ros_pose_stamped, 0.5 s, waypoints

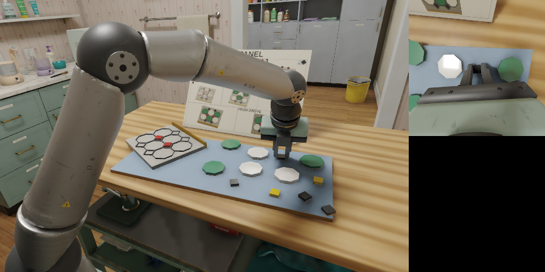R 544 -307 32, 35 7 -94, 19 -98 0, 19. Camera -94 -420 411, 78 43 -45, 46 -89 -7
pose: {position: {x: 0.5442, y: -0.3073, z: 0.0319}, orientation: {x: -0.979, y: -0.095, z: -0.179, w: 0.019}}
gripper: {position: 0.0191}

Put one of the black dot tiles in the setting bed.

pose: {position: {x: 0.5462, y: -0.2608, z: 0.0723}, orientation: {x: -0.978, y: -0.101, z: -0.179, w: 0.020}}
gripper: {position: 0.0003}
